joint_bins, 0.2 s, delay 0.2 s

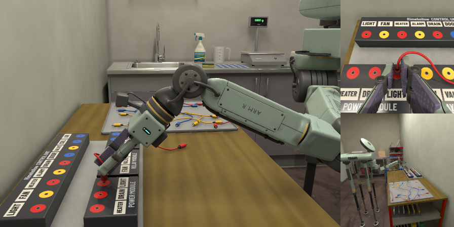R joints -76 77 66 93 111 70 -11, 846 306 86, 70 0 -71, 0 -100 0, 13. Torso joints 612. Base. Camera 768 894 357, -9 -96 -27, -100 9 0

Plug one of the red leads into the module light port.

128 128 128 127 128 127 128 14 128 128 128 128
